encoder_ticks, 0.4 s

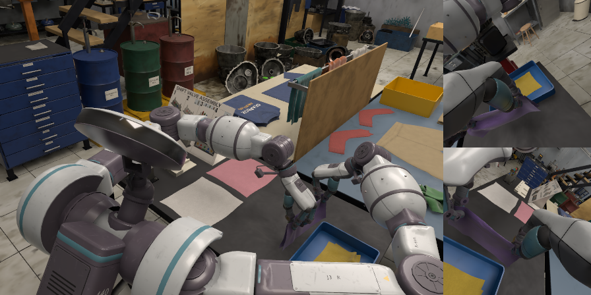R joints 135 68 -93 95 124 -72 -56, 716 -351 170, 1 0 -100, 18 98 0, 0, tips 21 47 154, 31 62 155, 4 58 153. L joints 129 7 -84 101 99 -59 -8, 537 -315 170, -1 0 -100, 18 98 0, 0, tips 21 -47 154, 30 -63 155, 6 -60 154. Torso joints 291. Base. Camera -274 -463 941, 74 40 -53, 50 -86 5
3582,2820,990,3133,3455,1226,1416,0,21,47,154,31,62,155,4,58,153,3512,2130,1090,3194,3177,1382,1961,0,21,-47,154,30,-63,155,6,-60,154,291,0,0,2048

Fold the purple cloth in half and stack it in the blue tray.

3568,2879,1001,3170,3455,1212,1397,0,26,85,137,28,38,144,7,50,149,3512,2088,1079,3204,3141,1399,2020,0,26,-84,137,28,-38,143,7,-51,148,291,0,0,2048
